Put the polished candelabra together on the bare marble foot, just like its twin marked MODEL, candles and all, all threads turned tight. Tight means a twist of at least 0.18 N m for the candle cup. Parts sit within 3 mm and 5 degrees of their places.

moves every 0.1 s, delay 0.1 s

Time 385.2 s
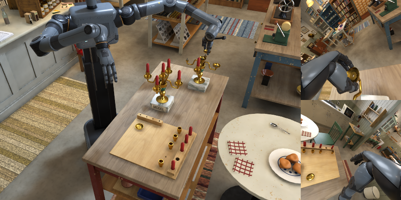C540 R449697543499600500533500406096t517487622i529606623m506607625r482607621e355673576 L606739683500600501502501400045t516487623i526425625m506425624r486457556e534661699

L498504502500498500500
hold
hold
hold
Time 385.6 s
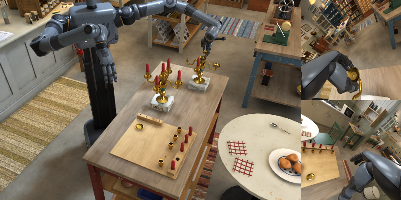C540 R449697543499600500533500406096t517487622i529606623m506607625r482607621e355673576 L605741684500600501505501400045t516487623i526425625m506425624r486457556e534661698

L499501502
L497503503
L497505503
L499507501
L500508499
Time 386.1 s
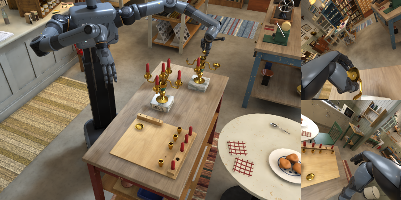C540 R449697543499600500533500406096t517487622i529606623m506607625r482607621e355673576 L604742685500600501505501400045t516487623i526425625m506425624r486457556e534661699

L500508499
L500508500
L500508501501500499500
L500505500
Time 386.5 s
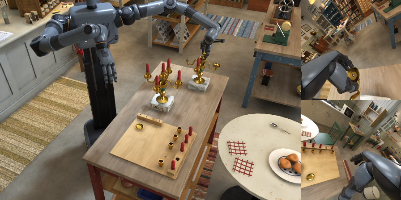C540 R449697543499600500533500406096t517487622i529606623m506607625r482607621e355673576 L604746685500600501505501400045t516487623i526425625m506425624r486457556e535663698

hold
hold
Lt501490499i500505499m500505499
L500499500t500497500i500502500m500502500
Lt500501500i500499500m500499500
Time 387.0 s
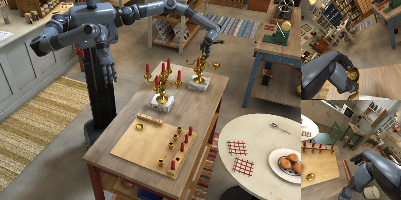C540 R449697543499600500533500406096t517487622i529606623m506607625r482607621e355673576 L605747685501600502505502400045t516487623i526425625m506425624r486457556e535663697

L500499500t500501500i500499500m500499500
Lt500502500i500498500m500498500
L500497500t500502500i500498500m500497500
L500492500t500505500i501493500m500493500r500501502
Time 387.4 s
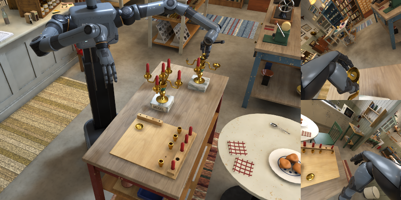C540 R449697543499600500533500406096t517487622i529606623m506607625r482607621e355673576 L605747685501600502505502400049t516489623i526423625m506423625r486457556e535663697

L500486499500501500500t500509500i501488500m500488500r500501505
L501478495t501507500r500501505
L502473490500502500500t501504500r500501505
L505470483499504500500r500501505
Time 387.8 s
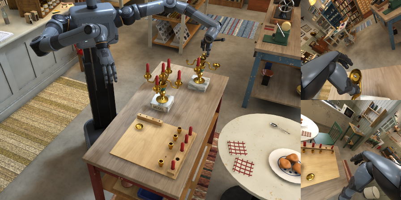C540 R449697543499600500533500406096t517487622i529606623m506607625r482607621e355673576 L605741684501600502504502400067t516496624i527412625m506412625r487458560e534661699

L506471477498505499500m500499500r500501505
L507475477499505499500t500499500r500501504
L506479480499504500500
L505483483499503500500
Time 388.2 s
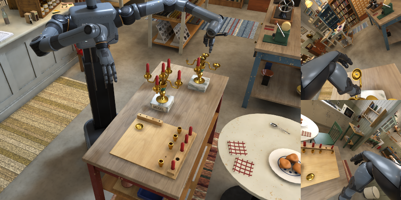C540 R449697543499600500533500406096t517487622i529606623m506607625r482607621e355673576 L607729675502600500497500400070t517497624i527411625m506410625r487459566e534659697

L504488488
L502493493
hold
hold
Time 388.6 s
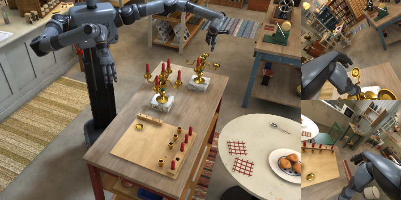C540 R449697543499600500533500406096t517487622i529606623m506607625r482607621e355673576 L609723670501600499495499400070t517496624i527411625m506410625r487460567e534659694

hold
B501500497
B504500487
B508500474
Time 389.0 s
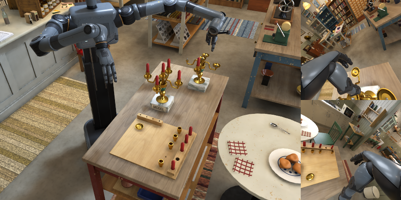C540 R448697542499600500532500405096t517487622i529606623m506607625r482607621e355673576 L609723668501600499494499400070t517496624i527411625m506410625r487460567e534659693

R498501497 L499500496 B513500462
R497502495 B517499454
L498499495 B520499446
R498501498 L499499497 B522499441
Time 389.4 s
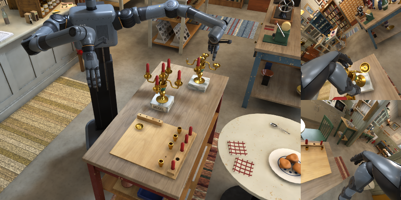C540 R428697531499600500518500402096t517487622i529606623m506607625r482607621e343673578 L605723633501600499480499402070t517496624i527411625m506410625r487460567e536659672

B523499437
B523499434
B523499433
L498499500 B523499435
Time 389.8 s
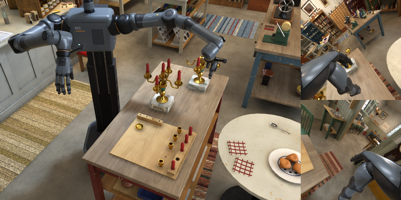C540 R396697520499600500497500400096t517487622i529606623m506607625r482607621e323674584 L591723580501600499459499409070t517496624i527411625m506410625r487460567e531659634

B521499439
B519499447
B515500456
L502500503 B511500467
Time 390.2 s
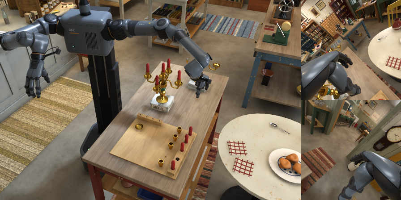C540 R366698514500600501478501402096t517487622i529606623m506607625r482607621e306674593 L569723537501600499443499418070t517496624i527411625m506410625r487460567e520659601

R503498503 L503500504 B507500477
B503500488
R503499501 L502500503
hold
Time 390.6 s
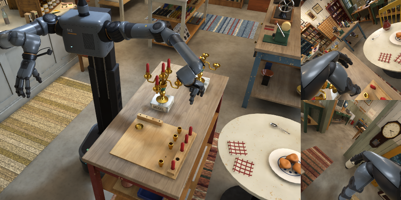C540 R358697514500600501473501404096t517487622i529606623m506607625r482607621e301674596 L562723527501600499439499421070t517496624i527411625m506410625r487460567e515659589

hold
hold
hold
hold
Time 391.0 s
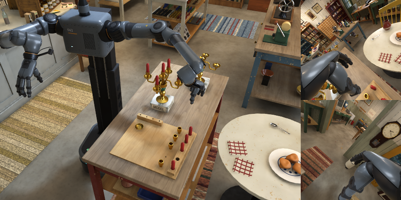C540 R359697515499600501473500404096t517487622i529606623m506607625r482607621e301673596 L562723528501600498439499421070t517496624i527411625m506410625r487460567e515659590

hold
hold
hold
L494504502
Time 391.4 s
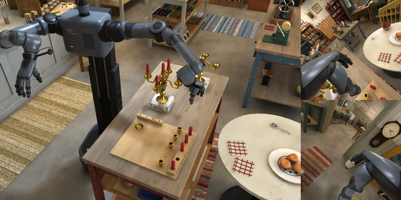C540 R358697515499600501473500404096t517487622i529606623m506607625r482607621e301673596 L562723527501600498438499421070t517496624i527411625m506410625r487460567e515659589

L486509503500501500500
L478515505500503500500
L471520507500504500500
L464525509500507500500
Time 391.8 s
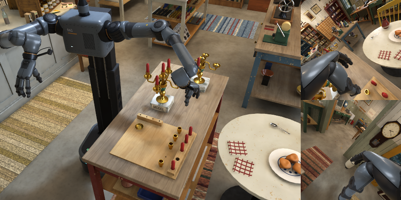C540 R358697515499600501473500404096t517487622i529606623m506607625r482607621e301673596 L555728528501600498436499423070t517496624i527411625m506410625r487460567e516659592

L458529511501510500500
L454532511501511500500
L453532511500511500500
L453533511500511501500
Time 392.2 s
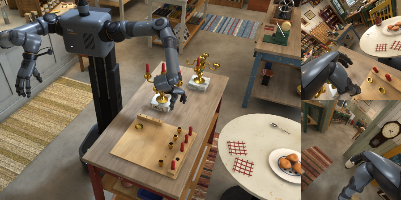C540 R358697515499600501473500404096t517487622i529606623m506607625r482607621e301673596 L536742533502600498426500433070t517496624i527411625m506410625r487460567e518657597

L453533511501511501500
L453533511501511500500
L454533511500511500500
L454533511500511500500
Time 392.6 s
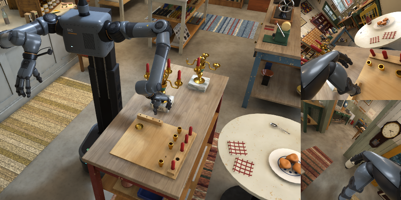C540 R358697515499600501473500404096t517487622i529606623m506607625r482607621e301673596 L515756539502600499415501447070t517496624i527411625m506410625r487460567e517660594

L454534511501511500500e492513478
L457534510501511500500e489515474
L462532509500510500500
L468530508500508501500
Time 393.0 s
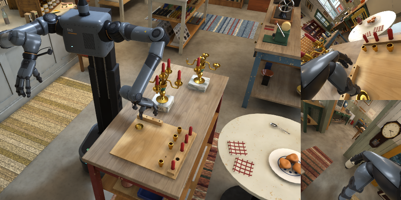C540 R358697515499600501473500404096t517487622i529606623m506607625r482607621e301673596 L496771544502600499408502462070t517496624i527411625m506410625r487460567e514666585

L474527506500506501500
L481523505500504500500
L487520504
L492516502500501500500
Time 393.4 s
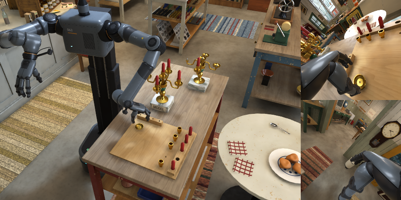C540 R358697515499600501473500404096t517487622i529606623m506607625r482607621e301673596 L485783546502600499405502469070t517496624i527411625m506410625r487460567e509674577

L496512501
L499506501
hold
hold
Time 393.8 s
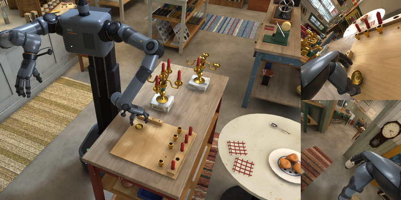C540 R358697515499600501473500404096t517487622i529606623m506607625r482607621e301673596 L484788547502600499405502470070t517496624i527411625m506410625r487460567e506678575

hold
hold
L500505500
L500511500
L500514500
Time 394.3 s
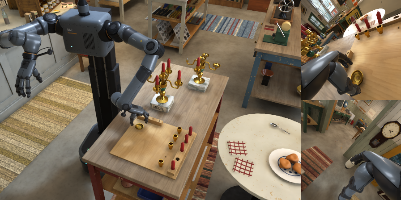C540 R358697515499600501473500404096t517487622i529606623m506607625r482607621e301673596 L484788547502600499405502470070t517496624i527411625m506410625r487460567e506678574

L500515500
L500512500
L500508501
L501504501
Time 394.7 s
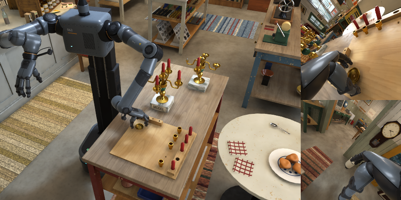C540 R358697515499600501473500404096t517487622i529606623m506607625r482607621e301673596 L484794547502600500405502470070t517496624i527411625m506410625r487460567e504682573

hold
L500500500
hold
Lt500497500i500503500m500503500
Lt500495500i500505500m500505500
Lt500495500m500505500
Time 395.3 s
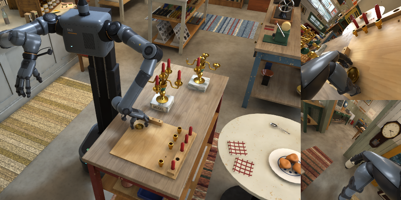C540 R358697515499600501473500404096t517487622i529606623m506607625r482607621e301673596 L484795547502600499405502470067t517495624i527412625m506411625r487460567e504683573

Lt500495500i500505500m500505500
Lt500495500i500505500m500505500
Lt500495500i500505500m500505500
Lt500496500i500505500m500505500
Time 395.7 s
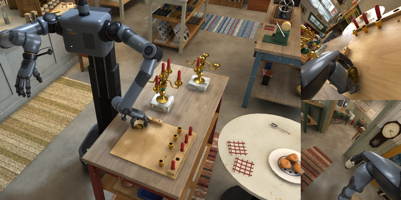C540 R358697515499600501473500404096t517487622i529606623m506607625r482607621e301673596 L484795547502600499405502470055t517489624i527418625m506418625r487460567e504683573

Lt500496500i500505500m500505500
Lt500496500i500505500m500505500
Lt500501500i500505500m500502500
Lt500496500i500501500
Lt500491499i500502500m500503499r500500497
L500499500t501486498i500503499m500505498
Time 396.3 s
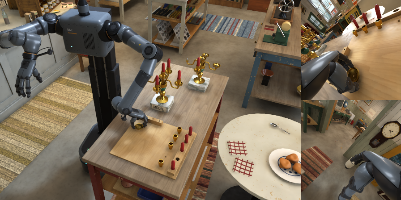C540 R358697515499600501473500404096t517487622i529606623m506607625r482607621e301673596 L484795547502600499405502470048t517488624i526424625m506423625r487460567e504683573

L500492500i500505499r500500497
L500484499t501488499i499507499m500507499r500500497
L502473497500502500500m500508499r500500497
L505463494500504500500r500500497
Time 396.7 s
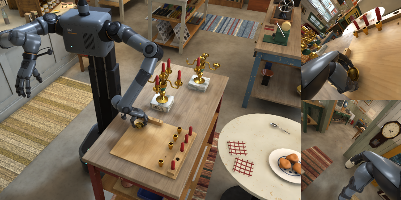C540 R358697515499600501473500404096t517487622i529606623m506607625r482607621e301673596 L484792547502600499405501470046t517485623i526423624m506422624r487460563e505680574

L508454489500507500500r500500497
L510448485500510500500
L512445483500511500500t501487498m500506498r500499497
L513444482500512500500
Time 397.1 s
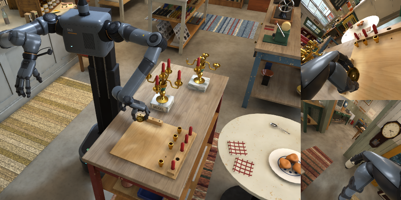C540 R358697515499600501473500404096t517487622i529606623m506607625r482607621e301673596 L487772542501600499402501480046t517486624i526424625m506423625r487460559e511668581

L514444481500512500500
L514445481500512500500r500499499
L514445480500512500500
L514445480500512499500
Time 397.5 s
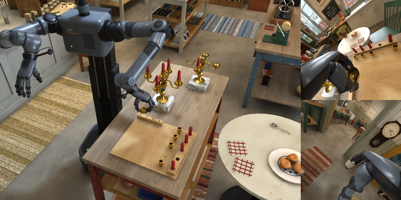C540 R358697515499600501473500404096t517487622i529606623m506607625r482607621e301673596 L493748534501600498400501498045t517485623i526424625m506423624r487459557e516657593

L514446481500512499500
L514446481500511500500
L513450482500510500500
L512455483500510500500
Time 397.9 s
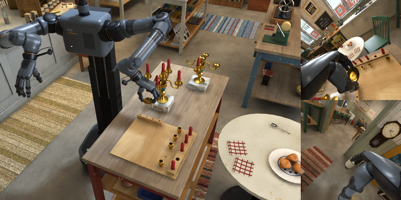C540 R358697515499600501473500404096t517487622i529606623m506607625r482607621e301673596 L499723525501600498401502517045t517485623i526424625m506423624r487458557e519652603

L510461486500508500500
L509467488500505500500
L507474490
L505481493
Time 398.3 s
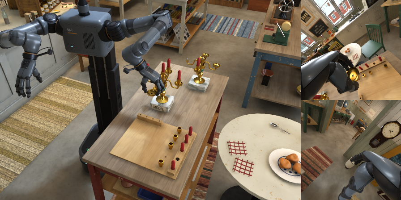C540 R358697515499600501473500404096t517487622i529606623m506607625r482607621e301673596 L504706519501600498404502528045t517485623i526424625m506423624r487458557e519650607

L502490496
hold
L500499500500501499500
hold
